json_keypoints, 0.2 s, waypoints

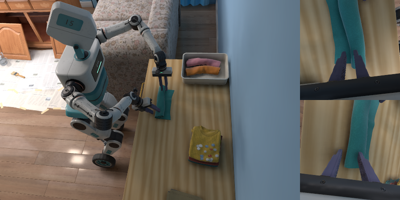R 486 -104 30, 49 23 -84, 87 0 50, 45. L 531 70 57, 5 -22 -97, -100 0 -6, 21. Base. Camera 760 -1084 1493, -17 58 -79, 98 14 -11
{"right": {"points": [427.9, -130.8, 131.3, 458.1, -103.8, 13.7, 514.5, -103.5, 46.3]}, "left": {"points": [524.6, 97.1, 173.6, 510.6, 70.4, 55.6, 551.6, 70.2, 58.0]}, "base": [0.0, 0.0, 0.000]}

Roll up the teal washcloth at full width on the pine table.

{"right": {"points": [428.7, -130.5, 132.1, 458.9, -103.5, 14.5, 515.3, -103.3, 47.1]}, "left": {"points": [521.5, 97.0, 179.4, 510.6, 70.4, 61.1, 551.6, 70.2, 64.5]}, "base": [0.6, 0.0, 0.000]}
